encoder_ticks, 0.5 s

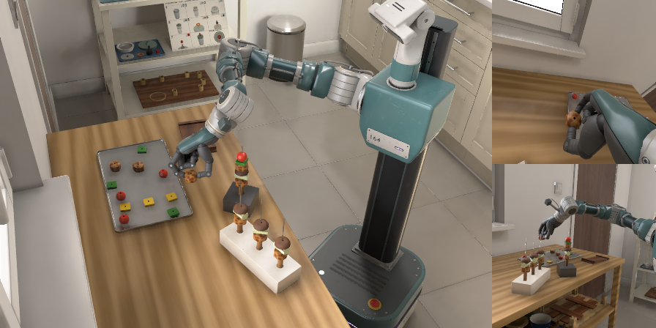R joints 112 62 -100 106 62 -83 105, 603 -286 919, 30 21 -93, 60 -80 1, 16, tips 17 25 106, 17 68 108, 6 44 66, -10 42 59, -21 41 53. Torso joints 494. Base. Camera 1335 469 1820, -61 -48 -63, -63 78 2
3318,2748,912,3255,2749,1105,3245,16,17,25,106,17,68,108,6,44,66,-10,42,59,-21,41,53,494,0,0,2048

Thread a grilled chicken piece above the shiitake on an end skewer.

3382,2560,961,3227,2832,945,3383,12,17,27,105,18,64,107,6,44,66,-10,41,59,-21,41,53,494,0,0,2048
